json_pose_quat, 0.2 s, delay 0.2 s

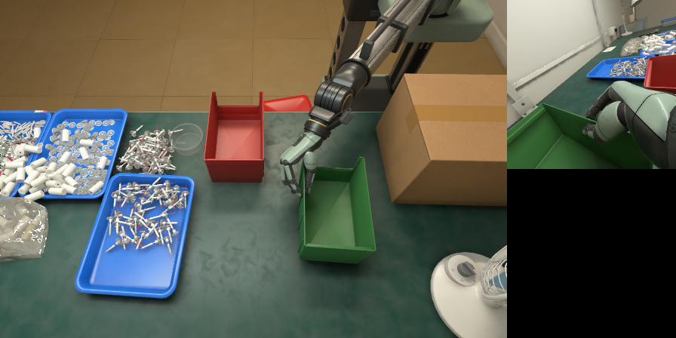R 786 -499 103, 75 17 -64, 22 -98 0, 0, tips 17 40 124, 23 53 126, 4 50 124, -12 49 120. Camera 1115 -604 759, -51 -2 -86, -1 100 -1
{"arm": {"position": [0.786, -0.499, 0.103], "rotation": [0.046, -0.901, -0.099, -0.419], "gripper": 0.000, "thumb": [0.017, 0.040, 0.124], "index": [0.023, 0.053, 0.126], "middle": [0.004, 0.050, 0.124], "ring": [-0.012, 0.049, 0.120]}}

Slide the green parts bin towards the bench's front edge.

{"arm": {"position": [0.703, -0.449, 0.104], "rotation": [0.057, -0.898, -0.122, -0.418], "thumb": [0.018, 0.069, 0.109], "index": [0.019, 0.033, 0.116], "middle": [0.004, 0.045, 0.121]}}
